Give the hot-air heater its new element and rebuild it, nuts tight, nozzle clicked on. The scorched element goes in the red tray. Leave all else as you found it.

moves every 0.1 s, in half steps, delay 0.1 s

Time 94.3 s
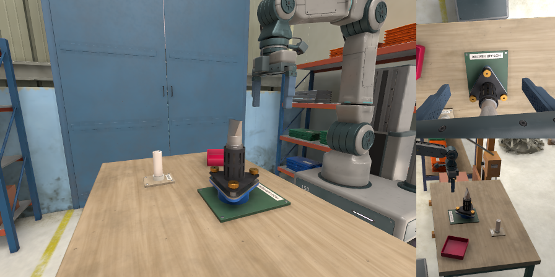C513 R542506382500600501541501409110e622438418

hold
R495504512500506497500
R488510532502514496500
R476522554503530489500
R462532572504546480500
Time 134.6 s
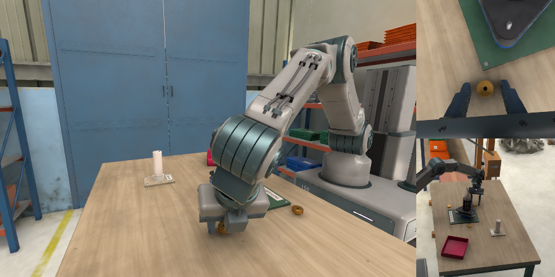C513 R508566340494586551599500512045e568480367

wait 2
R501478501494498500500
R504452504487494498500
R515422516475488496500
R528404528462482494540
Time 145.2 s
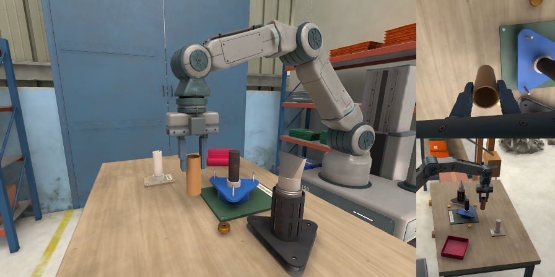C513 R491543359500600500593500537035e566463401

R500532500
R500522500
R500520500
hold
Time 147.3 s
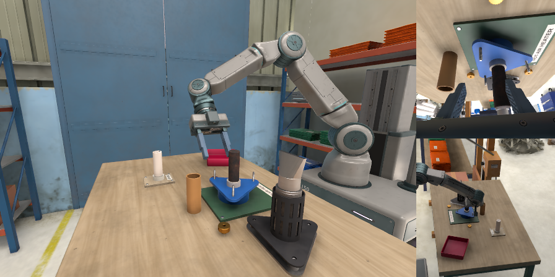C513 R510539379524574437593501536060e572457436

R532508458
R513508475
R505504490500500500460
R500500500500500500460
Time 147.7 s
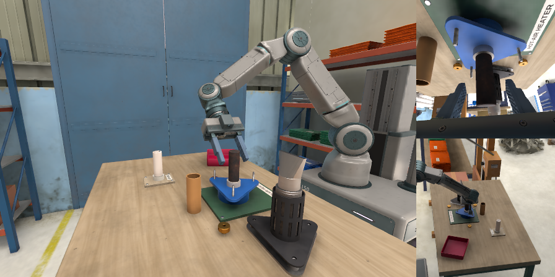C513 R518541371526571434593500537060e575455435

R500500500500500500460
R500500500500500500472
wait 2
R500488500
R500478500
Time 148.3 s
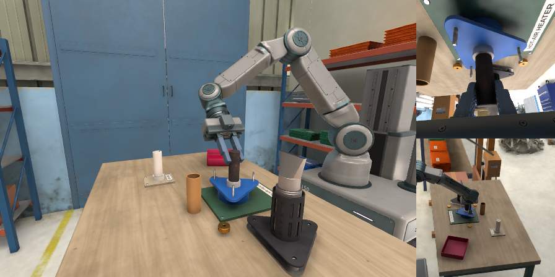C513 R518541371526571434593500537027e575455435

R500466500
R499458501
R498444510
R499442520503500500500
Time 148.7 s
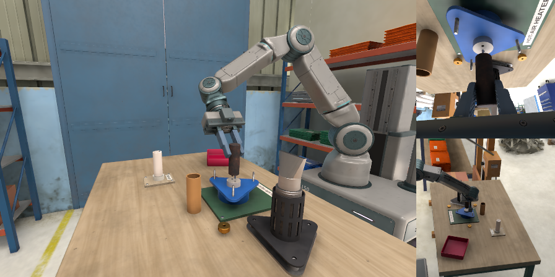C513 R518535371525571434593501537027e577453434

R500468554518506505500
R498502591535512512500
R495518609549518515500
R496522603554518516500
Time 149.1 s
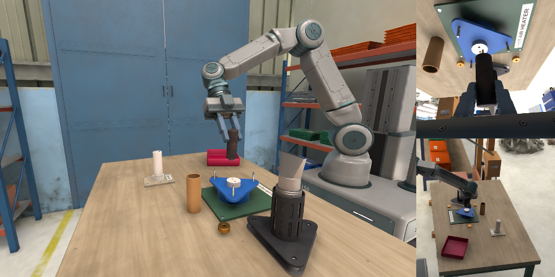C513 R517529382520580443594500533027e586448432

R496522592556518514500
R496522589557518513500
R497520586559520512500
R497518583559520509500
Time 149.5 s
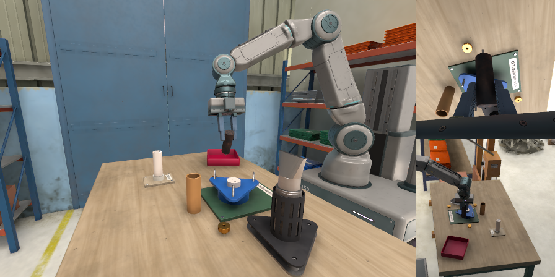C513 R517533403505597477598500520027e595444427

R495518582559520506500
R494518583559518503500
R495520585559518503500
R496520589559518500500
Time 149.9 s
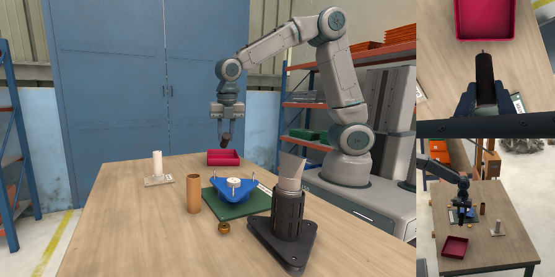C513 R516537420500598519600499505027e595443423

R498522596560518498500
R497526602558518496500
R496538600550516496500
R496550589537512496500
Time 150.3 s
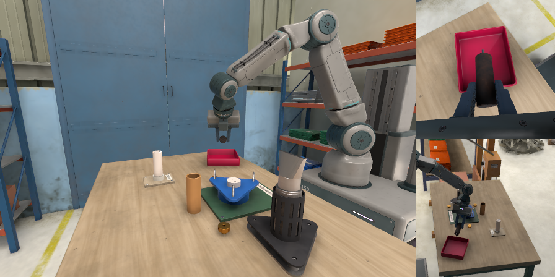C513 R515541440506582557600499492027e586447421

R498554558521506497500
R500548527
R500528506
hold
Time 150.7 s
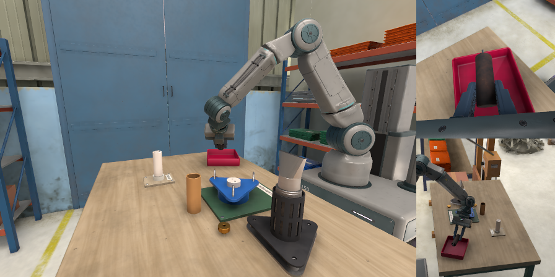C513 R515552453511571570599499486027e576453421

R501500499
hold
R500504500
R500518500
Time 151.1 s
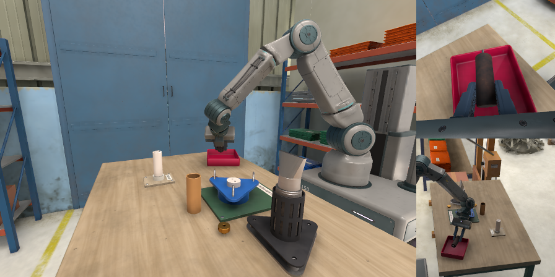C513 R515553453511571570599499486027e575453421

R500534500
R500542500
R500540500
R500532500
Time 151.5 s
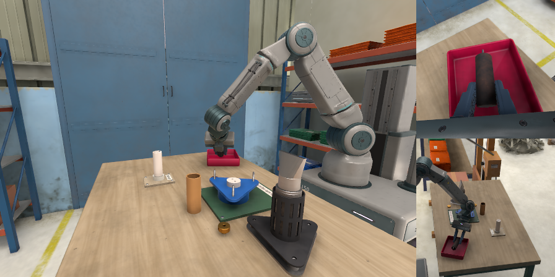C513 R515559453511571570599499486027e571456420

R500522500501500501500
R500516500
R500514500
R499512499
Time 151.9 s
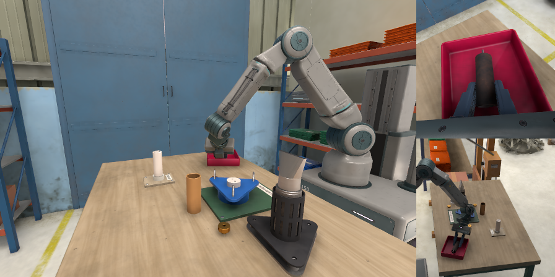C513 R515564453510571570599499486027e568458420

R500512500499500499518
hold
R499508501
hold
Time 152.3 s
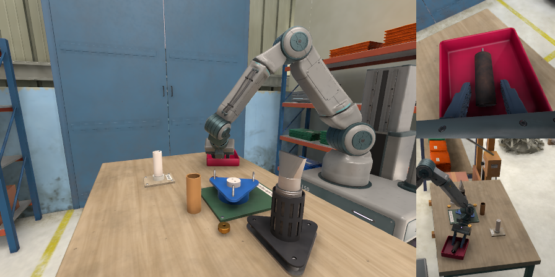C513 R515565453511571570599499486045e568458420

hold
hold
R500488500496504501500
R499466499491510502500
R489436491484518503500
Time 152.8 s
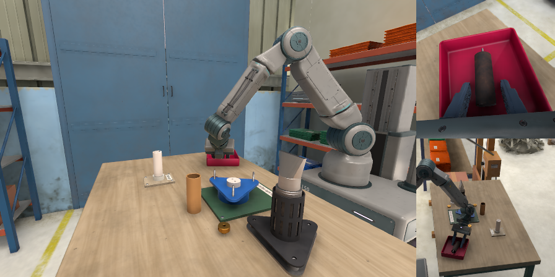C513 R515564453511571569599499485045e568458420

R477420477476526506514
R449432455468534510500
R429452435464542514500e472520520
R419470425464544516500e459530518
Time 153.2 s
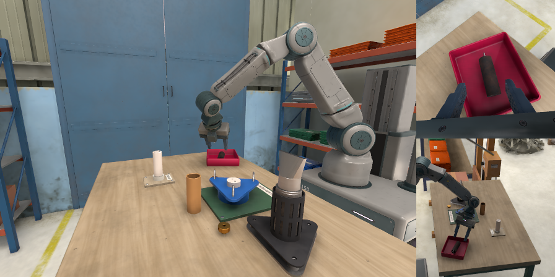C513 R507549446520584551593500464059e571456424

R420476429465546521500
R423480429466546525500
R422480428467546527500
R421478426470546530500
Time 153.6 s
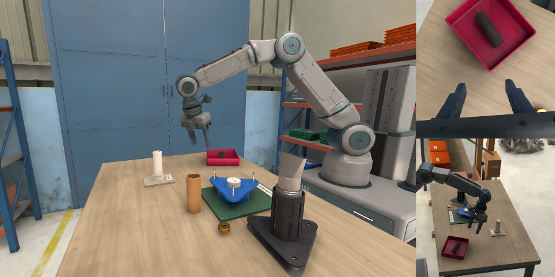C513 R492544433519595524579500438059e565461426

R418478426471546531500
R414478422476544533500
R411480421480542531500
R416486425486534526500
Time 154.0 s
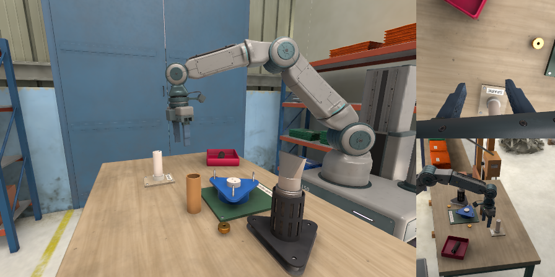C513 R475539418501600501554500416059e561465425

R426496435492524521500
R450514456495514512500
R476526476
R492522494
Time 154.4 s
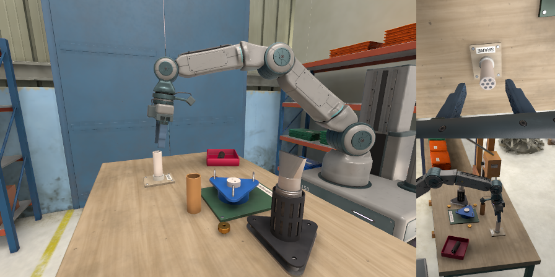C513 R460539404486599494537500407059e554471419

hold
hold
hold
R500518500
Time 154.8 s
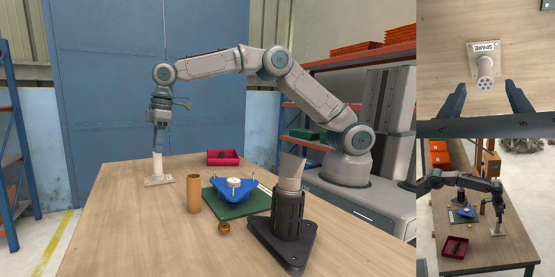C513 R459541403486599494537500407059e554472419

R500536500
R501544501
R501538501
R500524500
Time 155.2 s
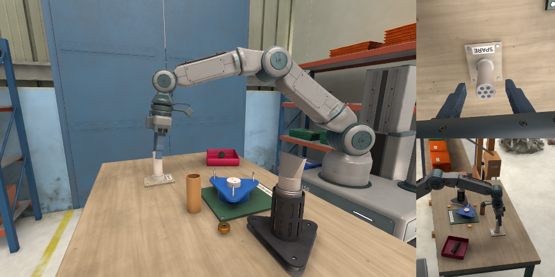C513 R459547403486599494537500407059e553473419

hold
R500500500
R500498500500500500460
R500500500500500500460
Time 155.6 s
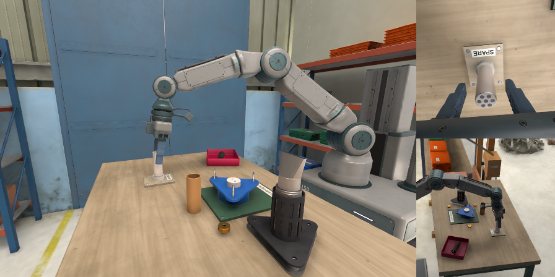C513 R459550403486599494537500407059e553473419

R500500500500500500460
R500500500500500500470
hold
hold
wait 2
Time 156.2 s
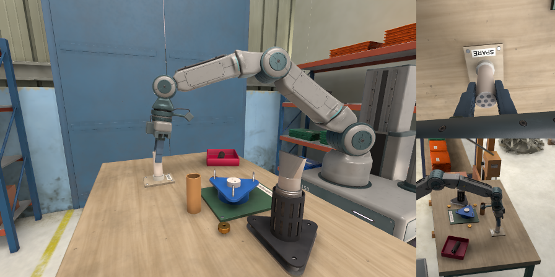C513 R459550403486599494537500407028e553473419

R500480500
R504460499
R517440492
R532434482
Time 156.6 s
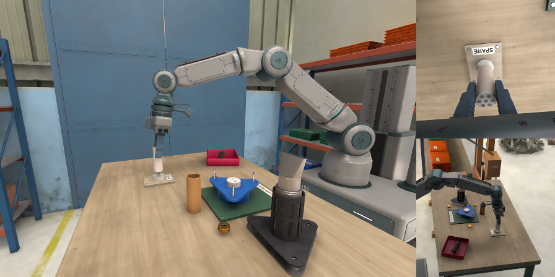C513 R460543403486599494537500407028e555471419

R561440467
R589452453
R606468445
R611482441
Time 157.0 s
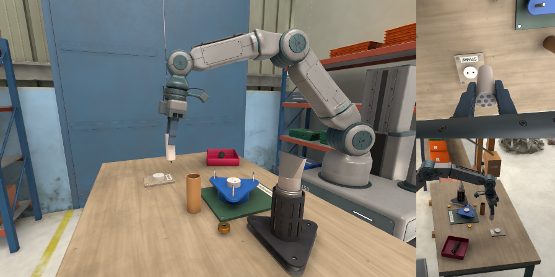C513 R474533395485599494537500407028e565461417

R611492441
R611492441
R612492442
R609494442
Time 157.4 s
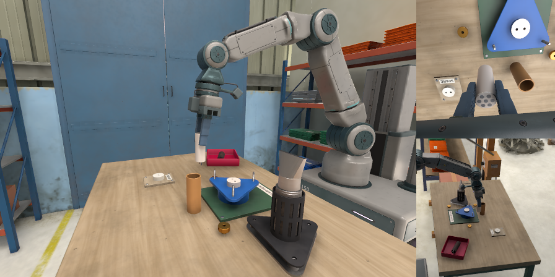C513 R498531382485599494537500407028e584449414

R595504450
R574516460
R544530477
R519534491
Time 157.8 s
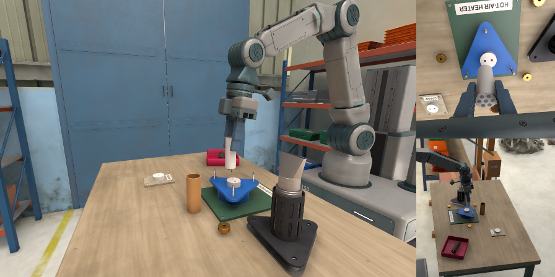C513 R516533373485599494537500407028e598443412

R504524499
hold
hold
hold
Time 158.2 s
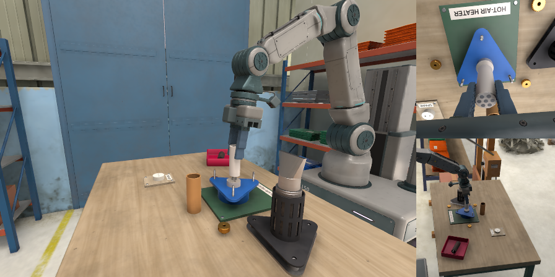C513 R517537372486599494537500407028e597443412

R497502500
R497504500
R500506500
R501506501
R500506500
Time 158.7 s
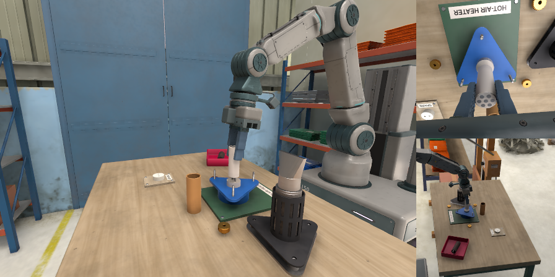C513 R517538372486599494537500407028e597443412

R500506500
hold
hold
R500512500
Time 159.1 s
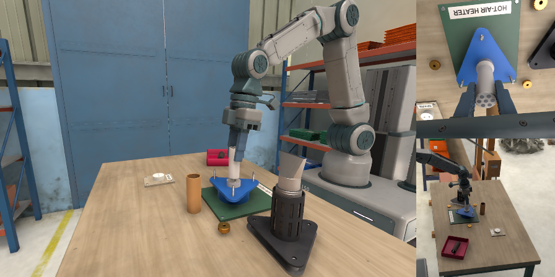C513 R517539372486599494537500407028e597443412

R500520500
R500526500
R500532500
R500538500
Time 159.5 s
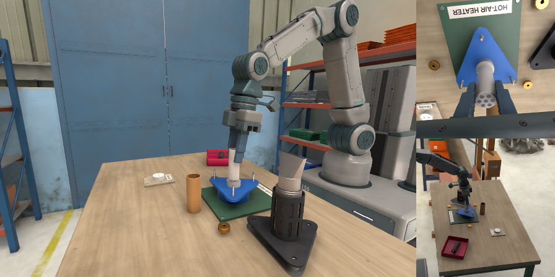C513 R517540372485599494537500407028e596443412

R500542500
R500540500
R500536500
R500528500
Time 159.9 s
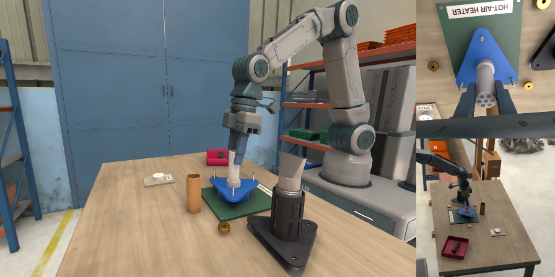C513 R517541372485599494537500407028e596444411

R500518500
R500508500
R500500500
R500498500
